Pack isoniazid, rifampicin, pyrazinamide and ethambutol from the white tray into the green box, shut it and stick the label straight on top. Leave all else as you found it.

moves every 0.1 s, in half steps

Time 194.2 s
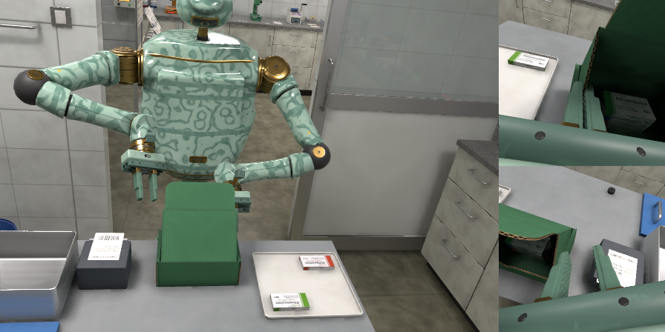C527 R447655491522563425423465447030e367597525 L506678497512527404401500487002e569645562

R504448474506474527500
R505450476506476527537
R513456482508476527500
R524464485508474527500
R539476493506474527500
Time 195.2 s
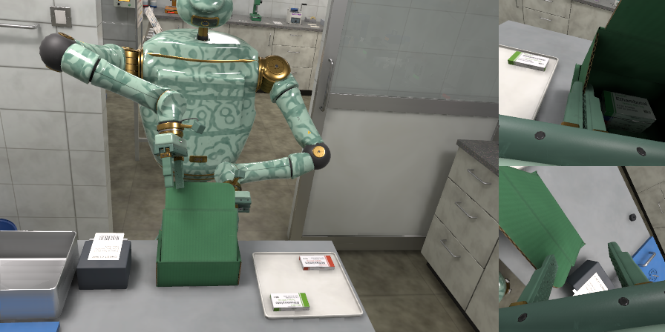C527 R467642487516582445479448417067e389570519 L506678497512527404401500487002e569645562

R564498505506474527500
R564496505506474527500
R561500510507476525500
R554508519507478523500
R534520529506484515500
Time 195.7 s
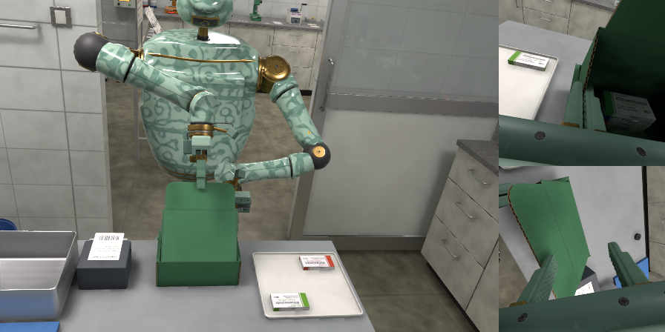C527 R483643490507588453510453413067e410567517 L506678497512527404401500487002e569645562

R511532538
R497544540500498502500
R495554536500500500500
R497558524
R496558514
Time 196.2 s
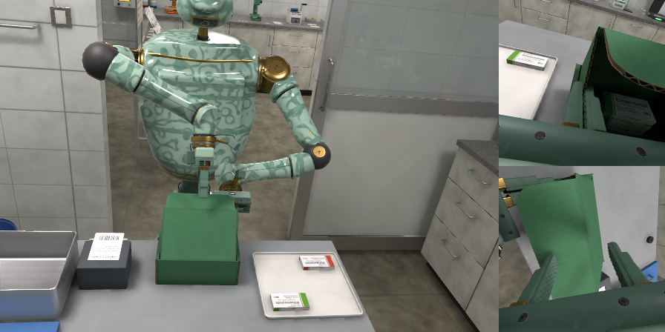C527 R483654497506588453512452413066e415572516 L506678497511526404401499488002e569645562

R497542506
R498522502 L503500496504498499514
hold
hold
hold
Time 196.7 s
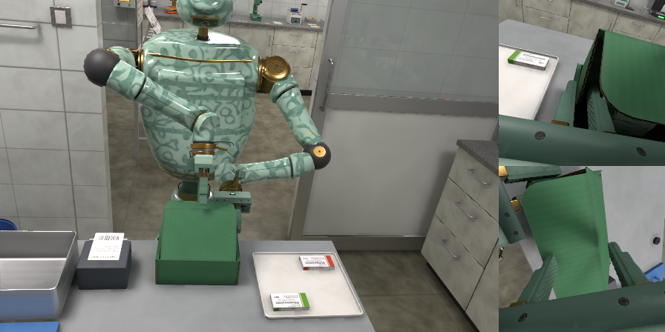C527 R483660498506588454512453412067e416576515 L507678497512528405401500487016e569645562

hold
L498494518
L494488544
L504486547503508496500
L520490533509522493500e554456503
